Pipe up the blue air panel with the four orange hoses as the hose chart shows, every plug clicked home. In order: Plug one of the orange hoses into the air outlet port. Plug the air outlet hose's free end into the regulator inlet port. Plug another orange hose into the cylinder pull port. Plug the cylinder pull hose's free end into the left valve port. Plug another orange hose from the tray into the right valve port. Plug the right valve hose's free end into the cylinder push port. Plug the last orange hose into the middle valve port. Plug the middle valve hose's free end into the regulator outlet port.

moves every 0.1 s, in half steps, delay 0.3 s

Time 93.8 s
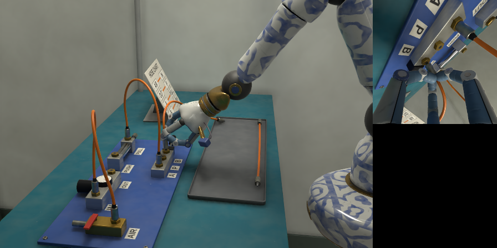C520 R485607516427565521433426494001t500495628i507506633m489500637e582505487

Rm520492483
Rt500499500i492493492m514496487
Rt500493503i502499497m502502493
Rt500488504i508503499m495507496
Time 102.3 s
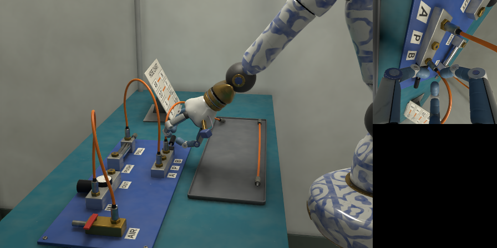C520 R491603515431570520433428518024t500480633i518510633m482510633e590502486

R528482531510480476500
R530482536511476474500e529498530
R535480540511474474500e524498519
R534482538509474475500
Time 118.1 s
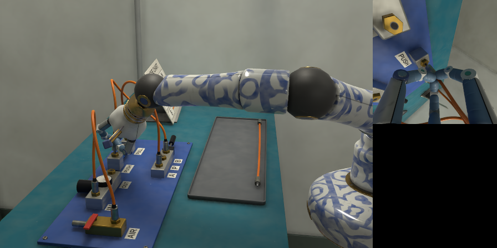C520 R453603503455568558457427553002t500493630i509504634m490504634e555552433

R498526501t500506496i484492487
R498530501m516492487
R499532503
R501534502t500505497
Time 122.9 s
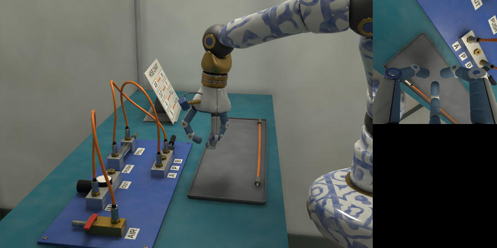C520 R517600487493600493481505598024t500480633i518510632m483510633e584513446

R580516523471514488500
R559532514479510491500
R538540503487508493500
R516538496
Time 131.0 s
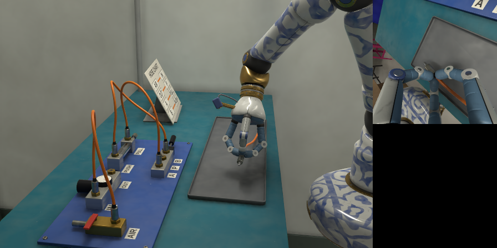C520 R533608489482586452512551585006t500488631i510504633m491504633e582507465

R473492505524474515500
R475492504526476515500
R478492505525476516500
R476492506525476516500
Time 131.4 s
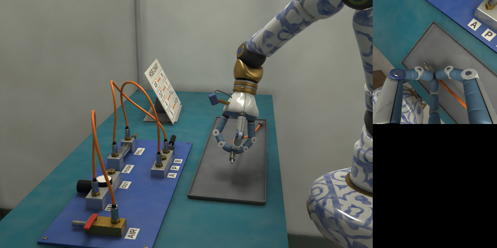C520 R527606491481591464490535593006t500488631i510504633m491504633e586506462

R472490508525476516500
R468488508526476515500
R466488509526474515500t500501500m507498496e512498496
R466490509525476516500e511498499
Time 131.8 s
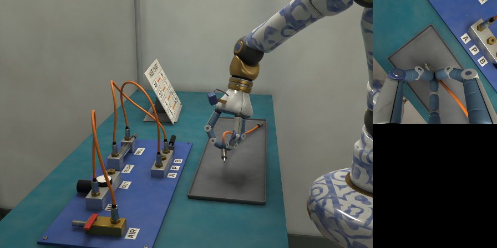C520 R522604492475594477470515594006t500488631i510504633m491503633e590505460

R468490508525476516500e511498499
R468490508526476515500t500501500m507498495e511496499
R470490507525474516500t500501500i492498495e510496502
R472490508525474516500m508498495e511496503
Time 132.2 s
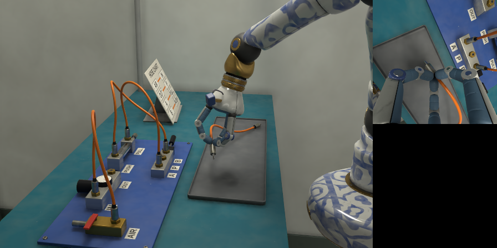C520 R515602495469594488454497589005t500489630i510504633m491503633e592504459

R475492509524476515500e512496505
R474492507526476515500t500501500i492498495e512494510
R474492507525476516500e512492514
R474490507525476516500m509498495e509492518
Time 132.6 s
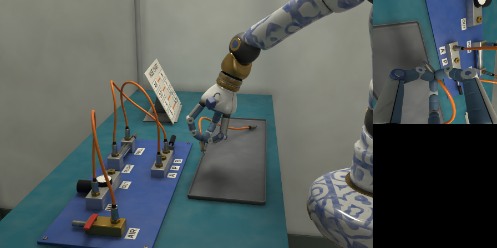C520 R508600497459591499438473574004t500490630i510503633m491502633e594503459

R473490510525476516500i491498495e509494520
R471490509526476515500t500501500e507494526
R471492509525476516500e505494531
R472490508525474516500e504492537
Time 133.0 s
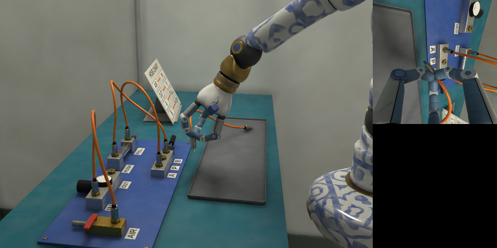C520 R502598499448585507431453555003t500490630i510502633m491502633e596502463

R473490510524474515500i490498494m510498494e503492544
R472490508524476515500e500492547
R477494508521480514500e500494543
R487496505516484509500e500496534
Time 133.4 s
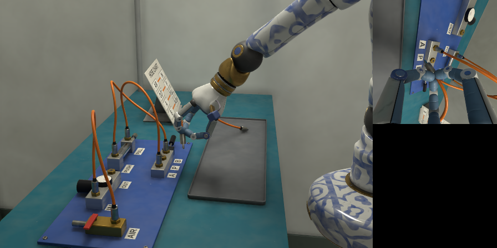C520 R495596500437577511429438532003t500491630i509502633m491502633e597500470

R490498503514486509500t500501499e499500519
R486500503514486509500e488504495
R480506504514486509500e472510469
R476512506510488506500t500501500e460516455
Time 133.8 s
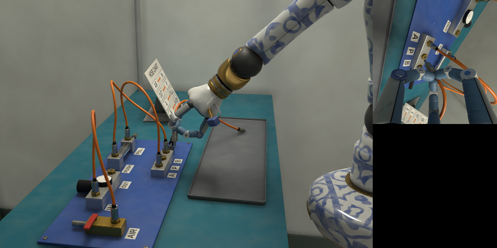C520 R491595502430571512431429515003t500491630i509502633m491502633e597500477

R476520506505494504500e454522452
R481520503e463520465
hold
hold
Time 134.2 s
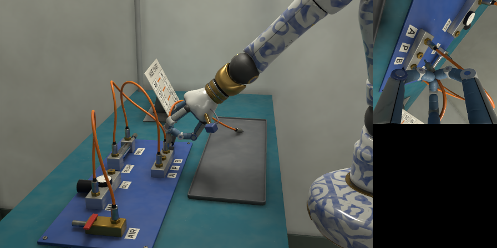C520 R487598503426567511433426504003t500491630i509502633m491502633e589503469

hold
R500500500
hold
hold
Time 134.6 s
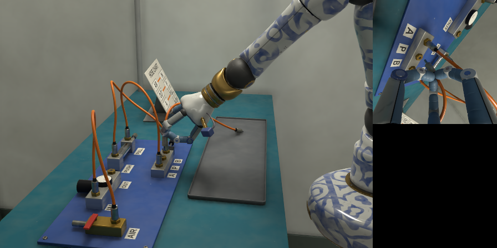C520 R486599503426566511434425504003t500491630i509502633m491502634e587504467

hold
R498504501508500498500
R497510504513500495500
R495512503515500494500e484514466
R496512505515500494500e484516461
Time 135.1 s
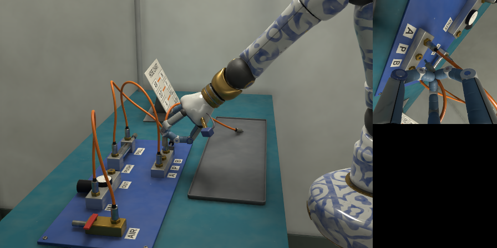C520 R486599503426566511433425504003t500491630i509502633m491502634e586505466

R496514502512500496500
R499514503
R498510501
hold
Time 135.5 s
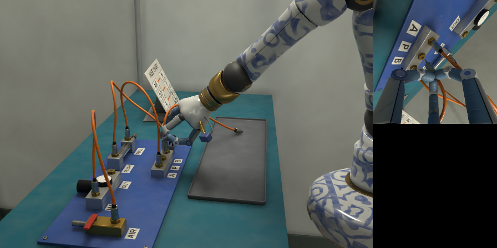C520 R485602504429568518430428496003t500491630i509502633m491502634e583508459

hold
hold
R499502503496500497500
R497502504494500494500e501492527
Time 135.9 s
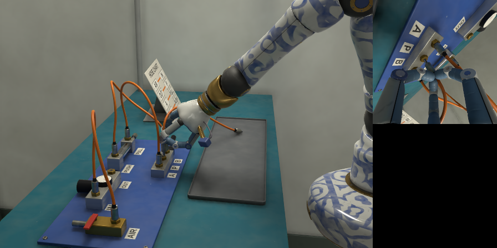C520 R485604504429568519430428495003t500491630i509502633m491502634e582509458

R497500504495500496500
R496502502
R495502503e490506494
R496504505499500498500e489508488
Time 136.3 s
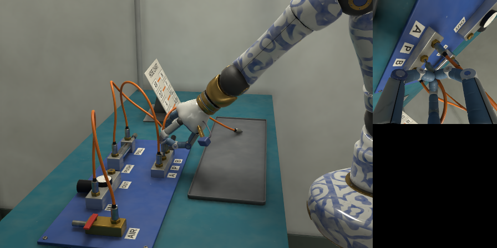C520 R484604505431570518429430497003t500491630i509502633m491502634e582508461

R496504505
R496506505500500500500
R499506503
R502508499
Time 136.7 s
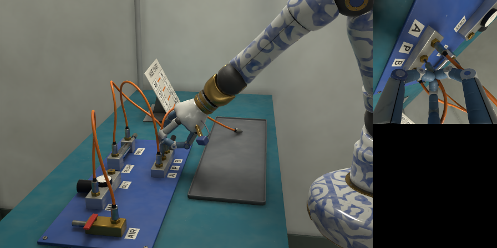C520 R484605505431571517428431498003t500491630i509502633m491502634e580509460

hold
hold
hold
hold
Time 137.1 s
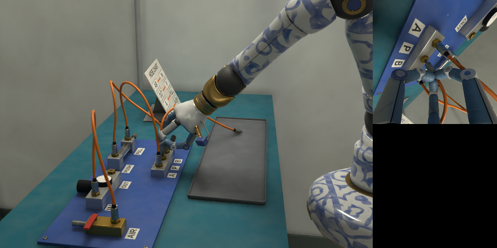C520 R483606505431570517428430498003t500491630i509503633m491502634e579510458

hold
R500512500
R500522500
R497526499
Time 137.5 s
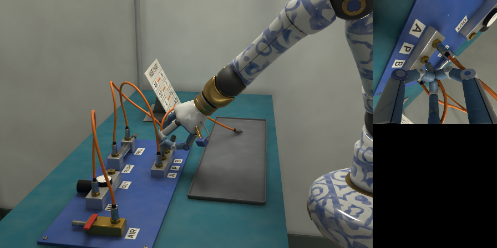C520 R483606506431570517428430498003t500491630i509503633m491502634e579510459

R498528501
R498534501i491494495
R496536502
R496534502m512494493
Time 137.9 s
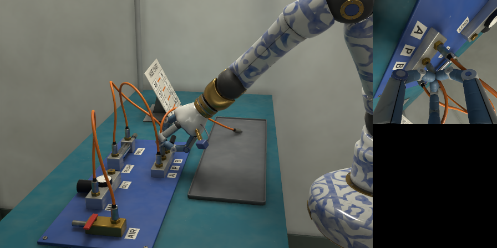C520 R484608505430570517429430498004t500493629i508507632m490505634e576513456

hold
R494520501
R493508504
R492498502
